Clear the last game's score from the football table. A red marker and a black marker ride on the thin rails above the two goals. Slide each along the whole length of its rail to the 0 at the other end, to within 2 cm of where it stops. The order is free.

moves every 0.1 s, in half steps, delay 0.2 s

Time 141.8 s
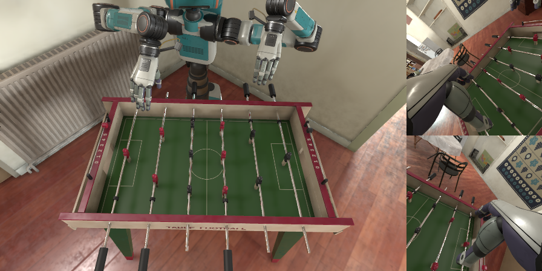C555 R461648392500600500474500404093t515490622i521603619m504605623r487605619l472601598e410623472 L556641421500600500526500597093t515510622i521397619m504395623r487394619l472398598e617643480

hold
R496500501499502498500t500504500i500497501m500496500r500496500l500498501 L506500500500496500500t500496500i500503501m500504500r500504500l500502501
R490504504497506497500t500507500i500494502m500493500r500493500l500495503 L511504498498490501500t500493500i500506502m500507500r500507500l500505503
R478510508496514495500t500510500i500491503m500490500r500490500l500493504 L523510496498482504500t500490500i500509503m500510500r500510500l500507504
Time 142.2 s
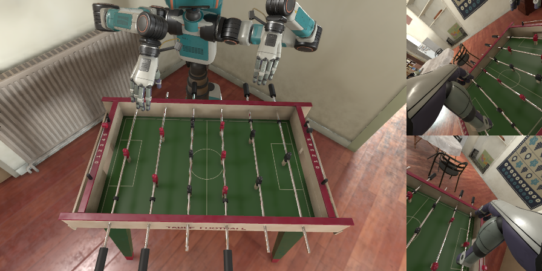C555 R461648391500600500473500404093t515491622i521603619m504604623r487604620l472601599e410623472 L556641421500600500525500597093t515509622i521397619m504396623r488396620l472399599e617644480

R464514510495520494500t500510500i500490503m500489500r500490500l500493503 L537516494500472506500t500490500i500510503m500511500r500510500l500507503
R452520512493524492500t500511500i500490502m500489500r500490500l501493503 L552522492500466506500t500489500i500510502m500511500r500510500l501507503
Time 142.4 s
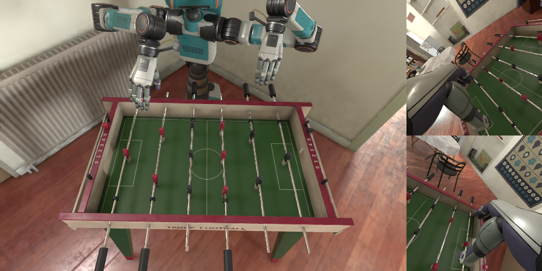C555 R460648392501600499470499404089t515496622i521599620m504600623r488600620l472598600e409623472 L558642421499600499521501598089t515504622i521401620m504400623r488400620l472402600e618644481

R447524515492524491500t500511500i500490501m500489500r500490500l501493503 L559528489500464506500t500489500i500510501m500511500r500510500l501507503
R442526516492524491500t500510500i500489501m500490500r500489500l500494502 L563530487498464507500t500490500i500511501m500510500r500511500l500506502
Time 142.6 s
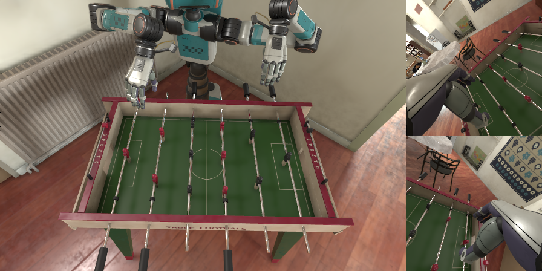C555 R454651393504600495460497408072t515504622i521591622m504591623r488591620l472592603e403624475 L564645419496600499506501600072t515496622i521409622m504409623r488408620l472408603e620648484

R442526516492524491500t500507500i500495500m500490500r500489500l500493502 L563530487498466507500t500493500i500505500m500510500r500511500l500507502
R444528517492526491500t500505500i500496500m500495500r500496500l500492502 L563530487498466504500t500494500i500504500m500505500r500504500l500508502
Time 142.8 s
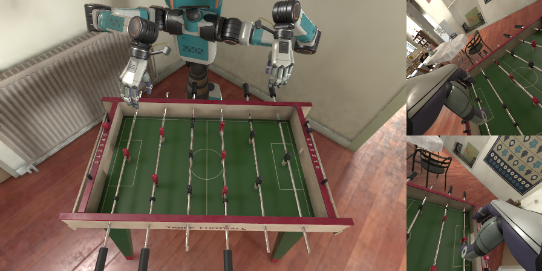C555 R449653394507599492454496411061t515509622i521586623m504586623r488586620l472589604e401626476 L569648418494600499495501600062t515491622i521414623m504415623r488413620l472411604e620650485

R442528516493526492500t500505500i500498500m500496500r500497500 L563532487498464504500t500495500i500502500m500504500r500504500
R444528515493524492500t500499500i500496500l500499500 L562532489498464507500t500499500i500504500r500502500l500501500
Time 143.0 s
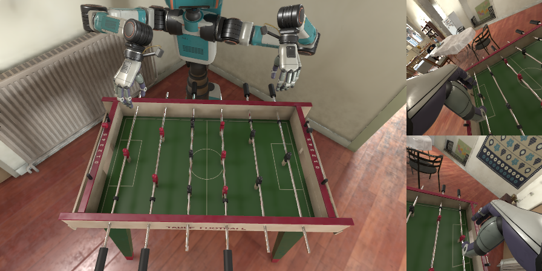C555 R443656396509599488445495416052t515514622i521582623m504580623r488580620l472584606e395628479 L576651417492600497482502598052t515487622i521418623m504421623r488420620l472416606e622654488

R445528516492524491500t500500499l500499500 L562534489498464507500l500501500
R445530516492524491500t500502500 L562534489500466506500t500499500
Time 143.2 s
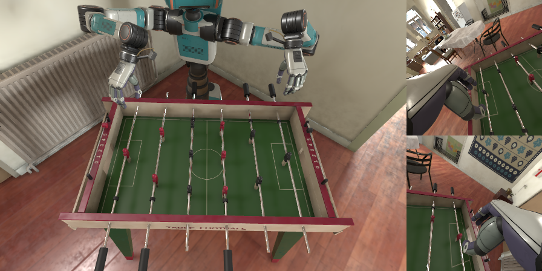C555 R437660398511598485437495422048t515516622i521580623m504578623r488579620l472580607e391630482 L583655415490599495469502595047t515483622i521420623m504422623r488421620l472420607e623657491

R444532515494524490500t500505500m500498500 L560536490500466506500t500496499i500502500m500501500
R447532515492524491500t501514498i500494500m500496499e481514514 L560536490498464504500t501487497i500506499m500504499e502524514
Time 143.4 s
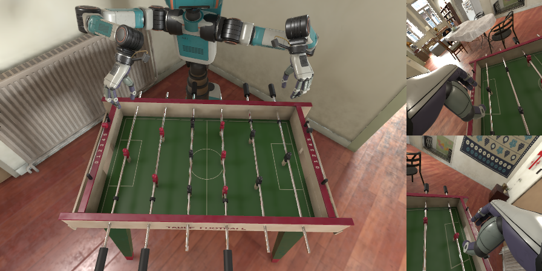C555 R431663399513597480430495429047t515515622i521578623m504577623r488578620l472580606e386632485 L590659414488599493456501590047t515484622i521422623m504423623r488422620l472419606e624659493

R447532515493524492500t499500500i500499500m500501500e471518528 L559536489498464504500t499500500i500501500m500500499
R447532515492524491500t500497500i500501500m500502500l501497501 L559538489498464507500t499503501i500498500m500498500
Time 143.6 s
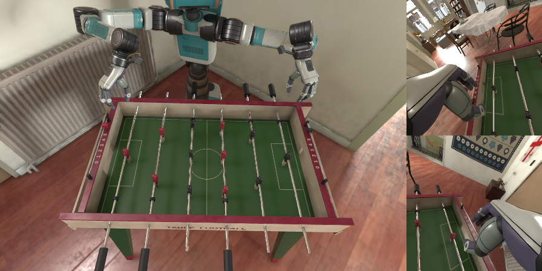C555 R425667401515596476424496436043t515519622i521577623m504576623r488578620l472580606e382635488 L597663412487599492445500583043t515481622i521423623m504424623r488422620l472420606e624661496

R446536518492526491500 L557542490500464506500
R449540515493526492500l500499500 L555542490498466504500t500502500
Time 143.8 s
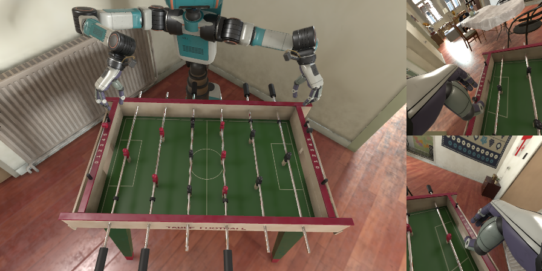C555 R417671402516594471417497445041t515521622i521576623m504576623r488578620l472579607e377639493 L605668411486598489431498573041t515480622i521424623m504424622r488422620l472420606e624664498

R451538514493524492500t500499500l500502500 L555544490497466505500
R454542514492524491500 L552546492498464507500
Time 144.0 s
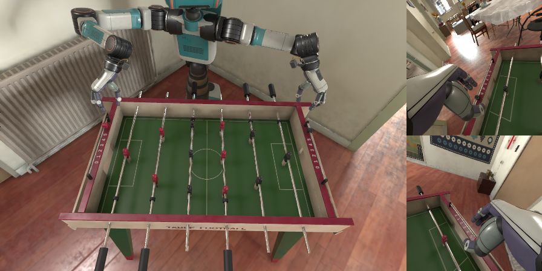C555 R413674404515593468413498452043t515519622i521577623m504577623r488578620l473577607e376640494 L609672410486598487424497565043t515481622i521423623m504423623r488422620l472420606e625665499

R455544512492524491500l500501500 L549548492500464506500
R460548511492524491500 L545552490500464506500e499508498
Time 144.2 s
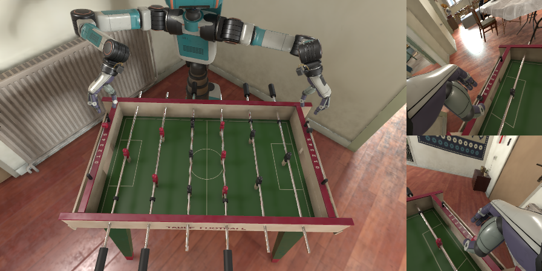C555 R408679405515592464408499460043t515519622i521577623m504577623r488578620l473579607e374643497 L615677408485598484416496555044t515482622i521423623m504423623r488422620l472420606e625666500

R464548510492526491500 L539554493497466505500
R474546510493526492500 L529550496497466505500
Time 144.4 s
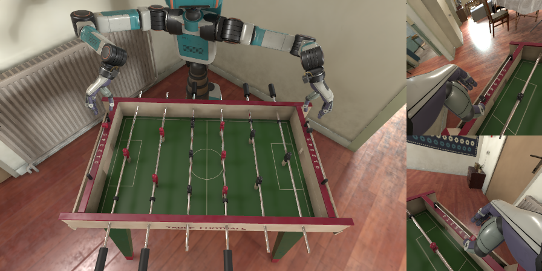C555 R403684406515590459405502468043t515518622i521577623m504577623r488578620l473579607e372646499 L621682407485597482410494543044t515482622i521423623m504423623r488422620l472420606e625666501

R482540507493524492500 L517546498500464506500
R491532505493520492500 L509534498500470506500
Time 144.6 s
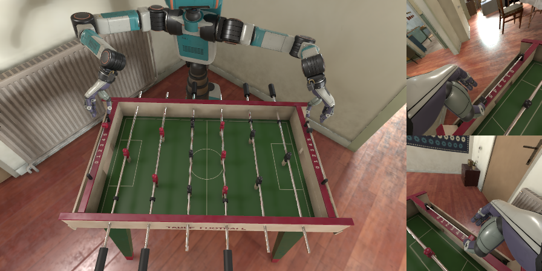C555 R399689407514588455403504478043t515518622i521577623m504577623r488578620l473579607e370649501 L625688406485597479405492531044t515482622i521423623m504423623r488422620l472420606e625667501

R497520503495514494500 L503522500500480503500
R500510500497508497500 L501510502500490500500
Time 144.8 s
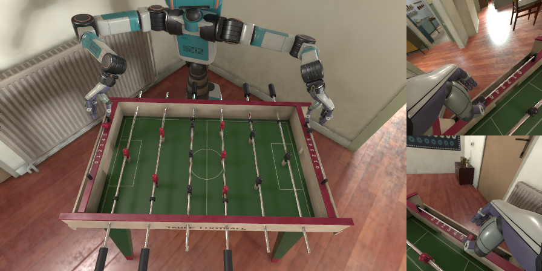C555 R397693407513587452401507486043t515518622i521577623m504577623r488578620l473579607e370652501 L626693406486596477402490518044t515482622i521423623m504423623r488422620l472420606e625667500

R500502500 L501504502500496500500
L500500500
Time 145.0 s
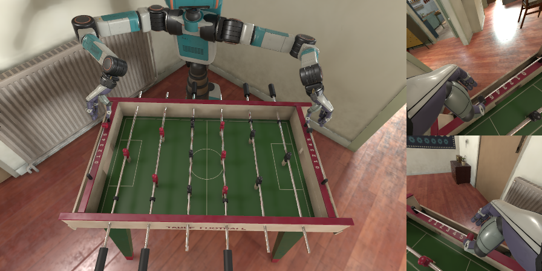C555 R397695408512586450401509491043t515518622i521577623m504577623r488578620l473579607e370653501 L626695406486596476401489511044t515482622i521423623m504423623r488422620l472420606e625666499

hold
hold
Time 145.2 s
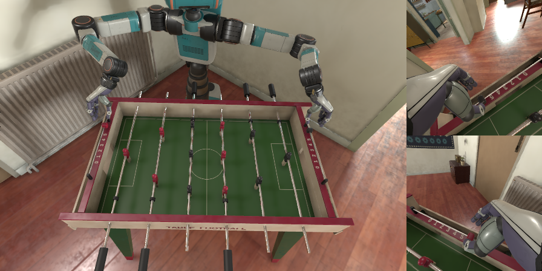C555 R397696407512586450401509491043t515518622i521577623m504577623r488578620l473579607e370653501 L627695406487596476401489510044t515482622i521423623m504423623r488422620l472420606e625666499

hold
R501508502t500502500i500497500m500498500r500497500l500498500 L498508501t500498500i500502500m500502500r500503500l500504501
R501518502t500505500i500496500m500499500r500494500l500495501 L500518503t501495500m500501500r500505500l500505501
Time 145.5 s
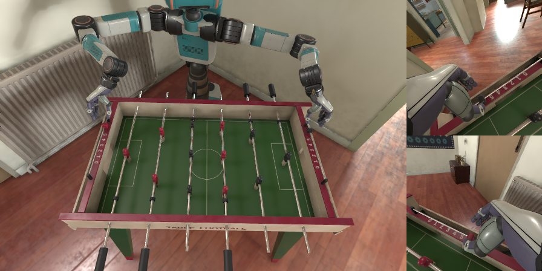C555 R397696407512586450401509491043t515518622i521577623m504577623r488578620l473579607e370653501 L626695406487596476401489510044t515482622i521423623m504423623r488422620l472420606e625666499

R501532502t501520495i499488498m500494499 L500530503t502480495i500510499m500505499r500505500l500505501
R501538502t500501500i500497500m500498500r500498500 L501538502t500499500i500502500m500502500r500502500l500504501
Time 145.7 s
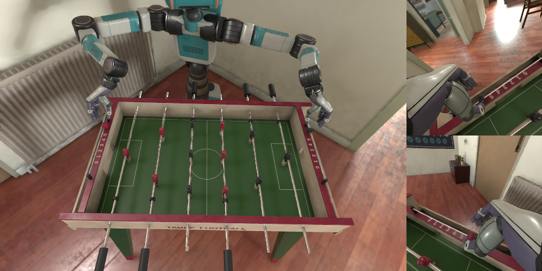C555 R397697408512586450401508491041t515519622i521575623m504576623r488576620l473578607e370654501 L626697406487596476401489511042t515481622i521424623m504424623r488424620l472422607e625666499

R500538500t500499501i500497500m500495500r500496500l500496500 L501538502t499501501i500503500m500505500r500504500l500507500
R500532500t499498502i500496500m500494500r500494500l500493500e500506500 L501532502t499502502i500504500m500507500r500506500l500505500
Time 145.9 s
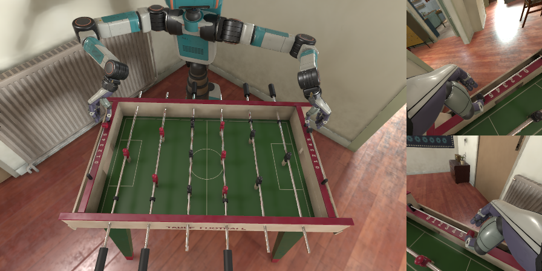C555 R397701408512586450401509491026t516530620i521569622m504573622r488573620l472575608e370655501 L626700406486596476401489511028t516470620i521429623m504426622r488427620l472425608e625667500

R498522501t500502501i500496500m500491500r500494500l500496500 L498522501t500495501i500509500m500510500r500506500l500504500e500506503
R498512501t500504500i500497500m500496500r500494500l500495500 L498512501t500497500i500504500m500504500r500506500l500504500e500508503
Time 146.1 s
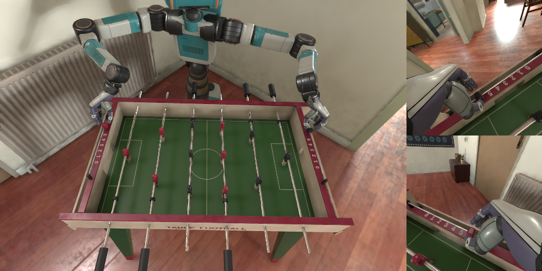C555 R397705408512586450401509491030t515525621i521569623m504571623r488571620l472572608e370657501 L626705406487596476401489511031t515475621i521429623m504428623r488429620l472430608e625667501

R501508502t500504500i500502500m500496500l500496500 L500506500t500496500i500499500m500504500
Rt500504500m500501500 Lt501491497i500505499m500502499r500504500l501504500
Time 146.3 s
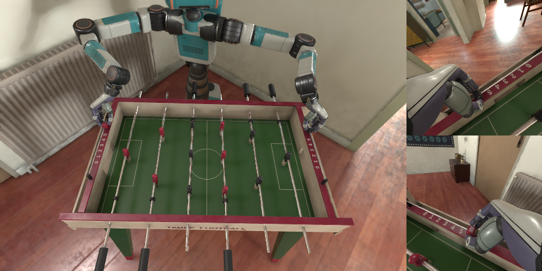C555 R397707408512586450401508491023t515528622i521566623m504566623r488566620l472568608e370658501 L626707406487596476401489511022t515471622i521434623m504434623r488434620l472432608e625668501

Rt501515495i500491498m500496499r500497500l500496500 Lt503474489i499516496m500507498r500503500l501504500
Rt504531485i499480495m500490496 Lt505461478i499525492m500512495
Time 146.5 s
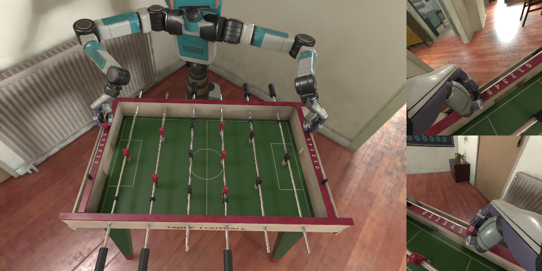C555 R397707408512586450401508491022t515529622i521567623m504566623r488564620l472566608e370658501 L626707406487596476401489511022t515471622i521433623m504435623r488436620l472434608e625668501

R499500498t506541475i499473491m501484494 Lt506458475i499526491m500513495l500501500
R499500490t506539476 L499500490t506459476i499527491m501514495r500501500l500501500
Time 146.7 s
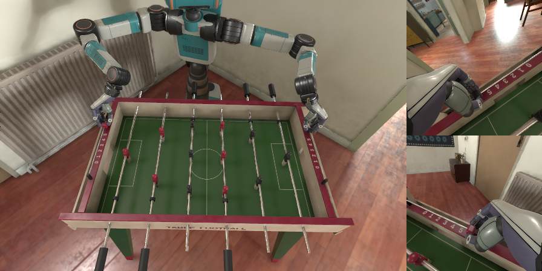C555 R397707408512586450401508491020t516531622i521566623m504566623r488562620l472564608e370658500 L626707406487596476401489511019t516469621i521434623m504435622r488438620l473437608e625668501

R499500477t506538477r500498500l500499500 L500500476t505462478i498526491m501513495
R498500452t505535481i501477493 L502500451t503466482i496523493m501512496r500501500
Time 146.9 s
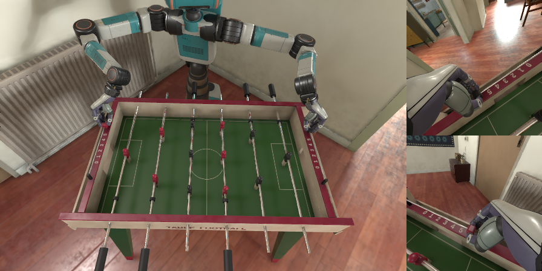C555 R398707407512586450401508491018t515532621i519565623m505565623r488561620l472562608e370658500 L626707406487596476401489510018t516468621i524435623m504435622r488439620l473438608e625667500

R499500429t504529485i501480494m500489496 L499500429t501472487i494518495m500508497
R499500411t503525489i500484496m499491497 L499500411t500478491i495514496m500506498
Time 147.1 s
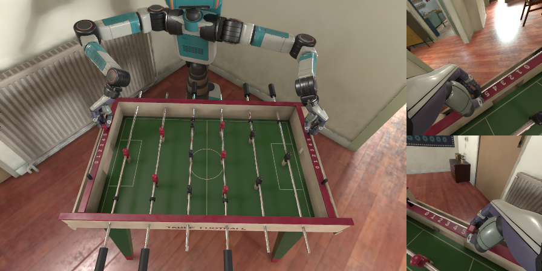C555 R398707404511586450401508491018t515532621i519565623m505565623r488560620l472562608e371658499 L626707403487596476401489510018t518469621i526435623m505436622r488439620l473438608e625666499

R500500402t501520492i499487497m499492498 L501502404t501483494i499512497m500505498
R500500399t501517493i500489497 L500502399t501487496i500509498m500504499
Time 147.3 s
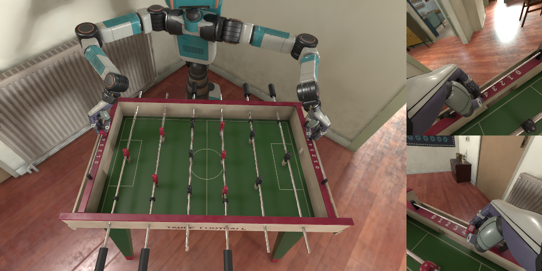C555 R397707395512586450401508491018t516532621i521565623m505565623r488560620l472562608e374658493 L626707394487596476401489510019t516468621i521434623m504435623r488440620l473438608e623662492

R500502399t501514495i500490498m501494498 L500502399t501489496i500508498m500503499e450458403
R500502405t501511496i500493498m501495498 L500502405i500507499m500504499e443462407
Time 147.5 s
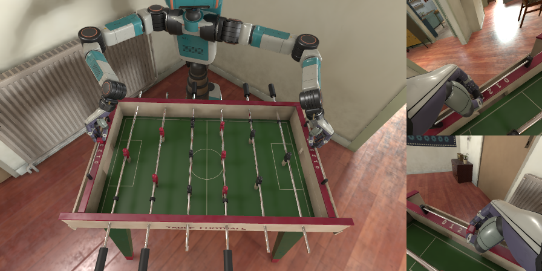C555 R397707384512586450401508491019t515531622i521565623m504565623r488559620l472562608e380658486 L626707383487596476401489510019t515469622i521435623m504435623r488440620l473438608e620657482

R500502415m500494498 L499502413t501485495i499510498m500505498
R501500431t501516494i500491498 L499502429t502476490i499515496m500508497
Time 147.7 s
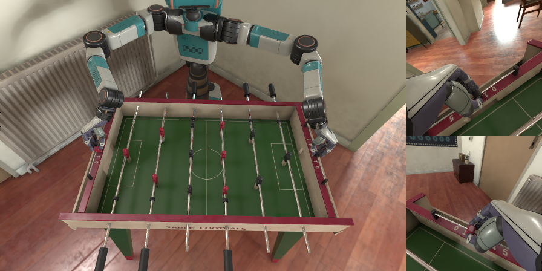C555 R397707374512586450401509491019t515531622i521565623m504565623r488559620l472562608e387659479 L626707372486596476401489510020t515470622i521434623m504435623r488440620l473438608e614653471

R501500443t502525490i499486497m500491497 L500502445t503475489i499516495
R501500462t503531485i499482495m501489495 L500502463t503474489i500517496m501509497r500502500l500501500
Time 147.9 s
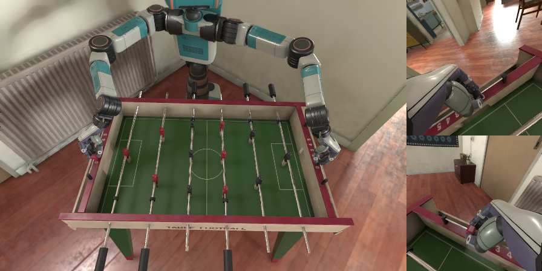C555 R397707365512586450401509491020t516530621i521565623m504565623r488559620l472562608e394660472 L626707363487596476401489511019t515469621i521434623m504435623r488440620l473438608e607650462

R500502479 L499502477t503473489
R501502492t503530487i500482495m501488496r500499500l500499500 Lt503472488i499519495m501510497
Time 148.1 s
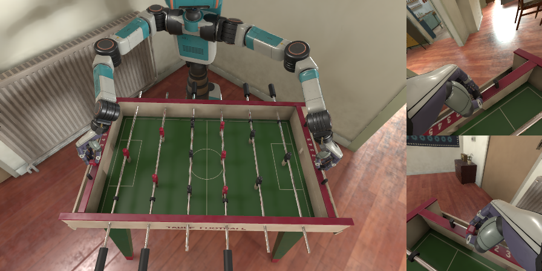C555 R397707359512586450401508491019t515531621i521565623m504565623r488559620l472562608e401660468 L626707358487596476401489511019t515469621i520435623m503436622r488440620l473438608e601650456

Rt503528488i500483495m500489496 Lt503474489i499517496m500509497
Rt502525489i500484496 L499502498t502479492i499513497m500507498
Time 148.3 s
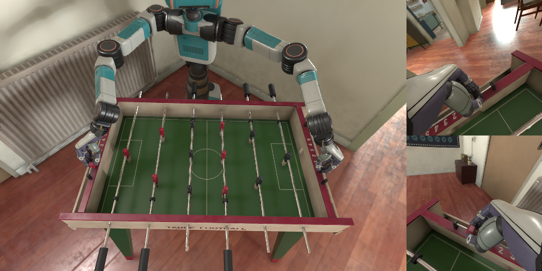C555 R397707358512586450401508491018t515531621i520565623m504565623r488559620l472562608e404661466 L626707356487596476401489510019t515469622i521435623m504436622r488442620l473439608e599650453

Rt501520492i499487497m500492497 Lt501483494i500511497m500506498
Rt501516494i499489498m500493498 Lt501486495i500509498m501505498
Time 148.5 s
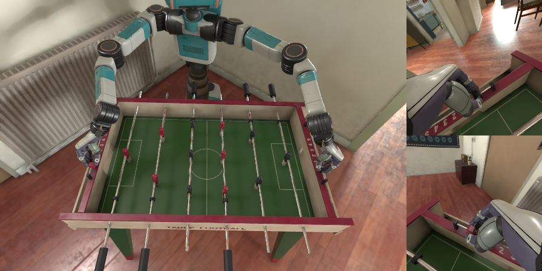C555 R397707358511586450401508491018t515531622i521565623m504565623r488559620l472561608e405661466 L626707356487596476401489510019t515469622i521435623m504436623r488442620l473439608e598650453

Rt500511496i500492498m500495498 Lt501490497i500506499m501503499
R499498498t500504499i500497499m500498499 L497498500t500496499i500502500m500501500
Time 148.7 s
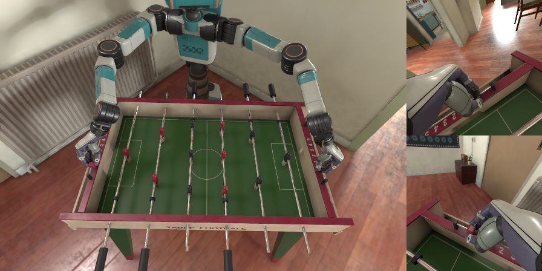C555 R397707358511586450401508491019t515531622i521565623m504565623r488559620l472561608e405661466 L626707356487596476401489510019t515470622i521435623m504436623r488442620l473439608e598650452

R502494499t500501500i501500500m501500500 L497494500t500499500i499500500m499500500
R502486499t500501500i500501500m500501500r500501500l500501500 L500486500t500500499i500499500m500499500r500499500l500499500
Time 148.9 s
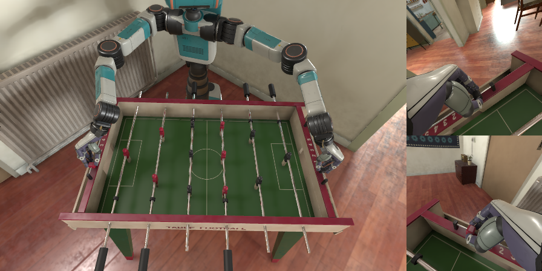C555 R397707358511586450401508491020t515530622i521565623m504565623r488559620l472561608e405661466 L626707356487596476401489510020t515470622i521435623m504436623r488442620l473439608e598650452

R500474500t501500500i500501500m500501500r500502500l500502500 L498474501t500501500r500498500l500498500
R500448506i500501500m500501500r500502500l500502500 L500450506i500499500m500499500r500498500l500498500
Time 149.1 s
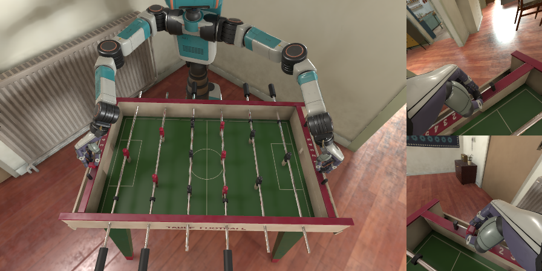C555 R397707357511586450401508492022t515529622i521566623m504566623r488559620l472561608e405661465 L626707356487596476401489510022t514471622i520433623m503434623r488442620l473439608e598650452

R499430511t501498499i500503499m500503499r500504500l500504500 L501432513t500503500i500498500m500498500r500496500l500496500
R499424520t500493500i500506500m500506500r500508500l500509500 L500424521t501506500i500495500m500494500r500492500l500492500e514470522
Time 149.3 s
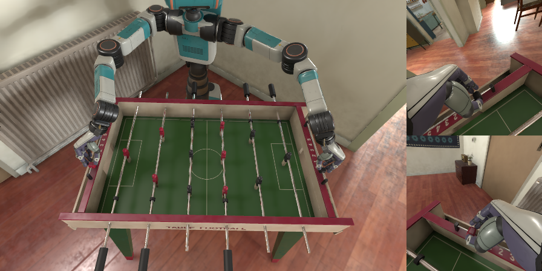C555 R397704357512586450401508491023t515529622i521567623m504567623r488560620l472562608e405659465 L626703356487596476401489511023t514471622i521433623m504433623r488440620l473438608e598649453

R500430527t499491500i500509500m500509500r500509499l499513500 L501430526t501508500i500493500m500491500r500491500l500487500e518470527
R501444526t499490500i500510499m500510500r500513500l500513499 L501446526t500509500i500491499m500490499r500487500l500487499
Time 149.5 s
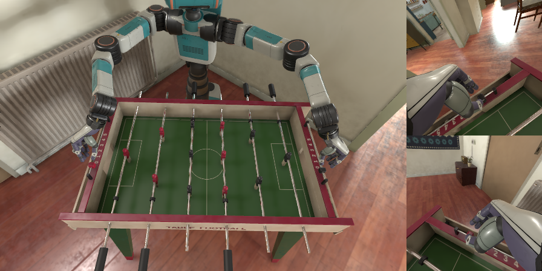C555 R397695359512586450401508491026t516528622i521569624m504569623r488562620l472565608e403656466 L626695357486596476401489511026t514473622i520431623m504432623r488438620l473436608e599647454

R499468520t500490500i500511499m500510500r500512500l501512498 L500468521t500510500i500490499m500489499r500488500l500487498
R499484508t500489500i500511500m500510500r500514500l501510498 L501484510t500511500i501490500m500489500r500487500l500490498
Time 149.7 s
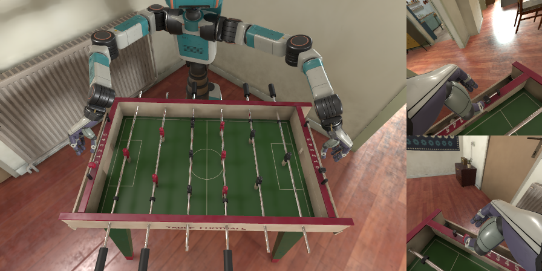C555 R397688362512586450401508491038t515522622i521574623m504575623r488569619l471574608e400651468 L626688360487596476401489511037t515478622i520427623m504426623r488431620l473427608e601643457

Rt500489500i500511500m500511500r500514500l501509498 L501494504t500511500i501490500m500489500r500486500l500491498
Rt500489500i500510499m500511500r500513500l500509497 Lt500511500i500490499m500489500r500487500l500491497
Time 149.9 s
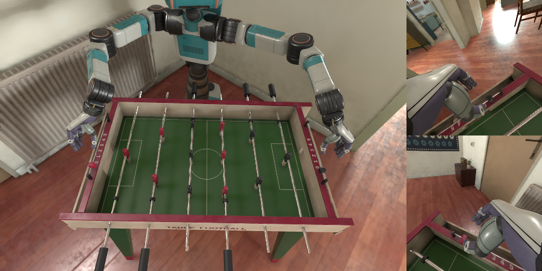C555 R397685363512586450401508491051t515516622i521581623m504581623r488577620l472581607e398650470 L626685362487596476401489511050t515484622i520420623m504419623r488423620l473419607e603642459

R501500502t500489500i500509498m500511500r500512500l500508497 Lt500511500i500490498m500489500r500488499l499490496
Rt500489500i500510498m500511500r500511500l499510496 Lt500511500i500490498m500489500r500490499l500492497
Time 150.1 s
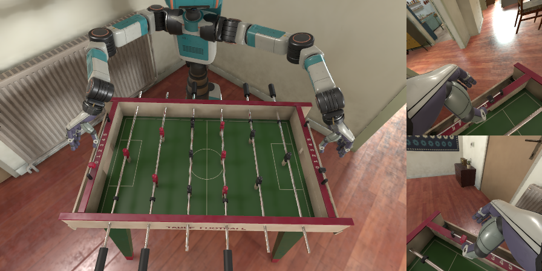C555 R397685363512586450401508491065t515509622i521589623m504588623r488587620l473587605e398649470 L626685362487596476401489511064t515491622i521414623m504412623r488414620l473414605e603642459

Rt500489500i500510497m500511500r500511500l500508496 Lt500511500i500490498m500490500r500490500l500492496
Rt500490500m500508500r500507500l500508496 Lt500510500i500491498m500492500r500490500l500492496
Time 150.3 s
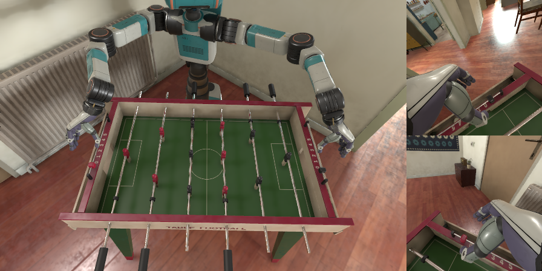C555 R397685364512586450401508491078t515502622i521595622m504595623r488594620l472592603e398649470 L626685362487596476401489511078t515498622i521407622m504405623r488406619l472407603e603642459

Lr500493500
Rr500503500
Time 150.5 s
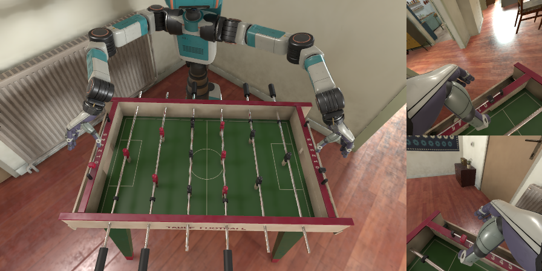C555 R397685364512586450401508491092t515495622i521601620m504602623r487602620l472598600e398649470 L626685362487596476401489511091t515505622i521400620m504398623r488400620l472402601e603642459

hold
hold
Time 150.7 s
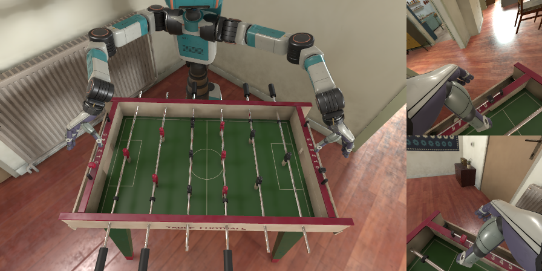C555 R397685364512586450401508491093t515490622i521603619m504605623r487603620l472601599e398649470 L626685362487596476401489511093t515510622i521397619m504395623r487395619l472399598e603642459

hold
hold
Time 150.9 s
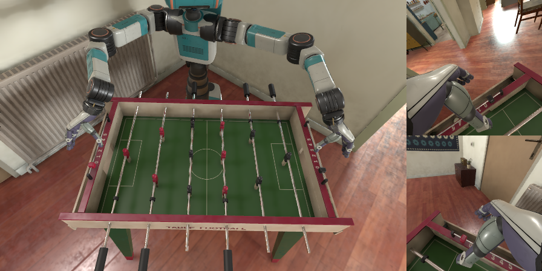C555 R397685364512586450401508491093t515490622i521603619m504605623r487606620l472601598e398649470 L626685362487596476401489511093t515510622i521397619m504395623r487394619l472398598e603642459

hold
hold
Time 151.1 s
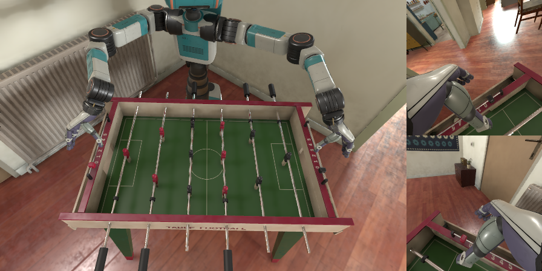C555 R397685364512586450401508491093t515490622i521603619m504605623r487606620l472601598e398649470 L626685362487596476401489511093t515510622i521397619m504395623r487394619l472398598e603642459

hold
hold
